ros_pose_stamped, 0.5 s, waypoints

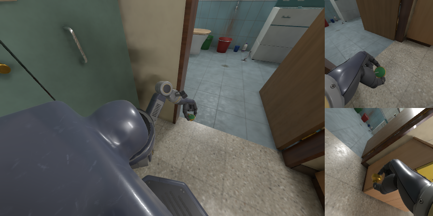R 440 -413 473, 41 -9 -91, 85 40 34, 12, tips 15 29 125, 15 66 125, 7 45 63, -10 43 56, -22 41 51. L 442 299 454, 0 -50 -87, -100 0 0, 21, tips 15 -22 124, 15 -71 126, 6 -45 62, -10 -43 56, -22 -42 51. Base. Head 55 45. Camera 78 67 922, 40 58 -71, 82 -57 0
right_pose: {position: {x: 0.4401, y: -0.4134, z: 0.4731}, orientation: {x: 0.544, y: 0.811, z: 0.076, w: 0.200}}
right_gripper: {position: 0.0115}
right_thumb: {thumb_x: 0.0151, thumb_y: 0.0288, thumb_z: 0.1245}
right_index: {index_x: 0.0154, index_y: 0.0657, index_z: 0.1252}
right_middle: {middle_x: 0.0067, middle_y: 0.0451, middle_z: 0.0630}
right_ring: {ring_x: -0.0100, ring_y: 0.0433, ring_z: 0.0559}
right_little: {little_x: -0.0218, little_y: 0.0414, little_z: 0.0513}
left_pose: {position: {x: 0.4425, y: 0.2995, z: 0.4537}, orientation: {x: 0.683, y: -0.683, z: 0.185, w: 0.183}}
left_gripper: {position: 0.0214}
left_thumb: {thumb_x: 0.0145, thumb_y: -0.0215, thumb_z: 0.1242}
left_index: {index_x: 0.0146, index_y: -0.0707, index_z: 0.1256}
left_middle: {middle_x: 0.0064, middle_y: -0.0452, middle_z: 0.0622}
left_ring: {ring_x: -0.0100, ring_y: -0.0431, ring_z: 0.0557}
left_little: {little_x: -0.0220, little_y: -0.0421, little_z: 0.0507}
base: {forward: 0.0000, left: 0.0000, turn_left: 0.000}
head: {pan: 0.961, tilt: 0.786}

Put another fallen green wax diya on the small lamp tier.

right_pose: {position: {x: 0.4406, y: -0.4126, z: 0.5257}, orientation: {x: 0.542, y: 0.813, z: 0.077, w: 0.200}}
right_gripper: {position: 0.0000}
right_thumb: {thumb_x: 0.0162, thumb_y: 0.0434, thumb_z: 0.1204}
right_index: {index_x: 0.0174, index_y: 0.0517, index_z: 0.1212}
right_middle: {middle_x: 0.0068, middle_y: 0.0451, middle_z: 0.0629}
right_ring: {ring_x: -0.0101, ring_y: 0.0435, ring_z: 0.0556}
right_little: {little_x: -0.0211, little_y: 0.0405, little_z: 0.0515}
left_pose: {position: {x: 0.4421, y: 0.2993, z: 0.5056}, orientation: {x: 0.683, y: -0.683, z: 0.185, w: 0.183}}
left_gripper: {position: 0.0061}
left_thumb: {thumb_x: 0.0162, thumb_y: -0.0357, thumb_z: 0.1214}
left_index: {index_x: 0.0164, index_y: -0.0569, index_z: 0.1227}
left_middle: {middle_x: 0.0065, middle_y: -0.0444, middle_z: 0.0627}
left_ring: {ring_x: -0.0103, ring_y: -0.0425, ring_z: 0.0560}
left_little: {little_x: -0.0216, little_y: -0.0421, little_z: 0.0506}
base: {forward: -0.0003, left: 0.0005, turn_left: 0.001}
